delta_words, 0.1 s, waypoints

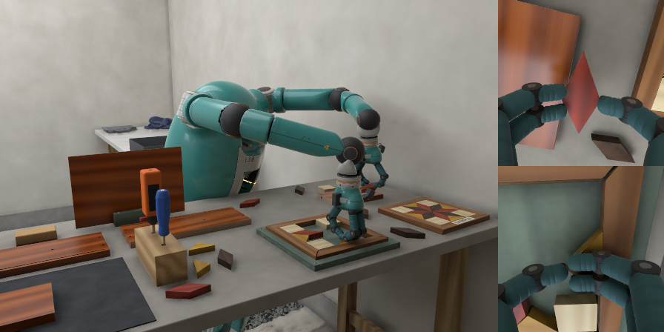R 245 412 984, -1 100 -1, 48 0 -87, 0, tips 0 -21 127, 12 -4 125, -12 -4 125. L 414 369 1361, 9 99 7, 59 0 -81, 29, tips 0 25 130, 12 -21 131, -12 -21 132. Base. Camera 432, 0 21 98, 100 1 0

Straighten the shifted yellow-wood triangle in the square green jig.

R right 1 down 1 near 3 tipaway 0t500511496i500495499m500496499 L down 1 ccw 1 close 14t500485491i500512494m500511495 B499500500
